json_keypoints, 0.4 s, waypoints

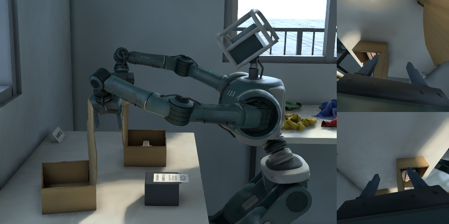R 572 -269 197, -5 41 -91, -99 -17 -2, 75. L 584 166 190, -8 -44 -90, 98 -18 0, 78. Base. Camera 370 2028 668, 0 -97 -22, -100 0 1
{"right": {"points": [578.8, -318.2, 306.1, 619.3, -260.5, 198.0, 525.7, -276.5, 196.1]}, "left": {"points": [593.6, 218.2, 297.3, 632.3, 156.8, 190.0, 536.0, 174.4, 189.8]}, "base": [0.0, 0.0, 0.000]}

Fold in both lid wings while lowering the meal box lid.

{"right": {"points": [598.2, -299.9, 297.7, 637.6, -237.1, 191.2, 540.9, -255.5, 190.1]}, "left": {"points": [593.3, 218.3, 297.4, 632.0, 156.8, 190.1, 535.7, 174.4, 190.0]}, "base": [0.0, 0.2, 0.000]}
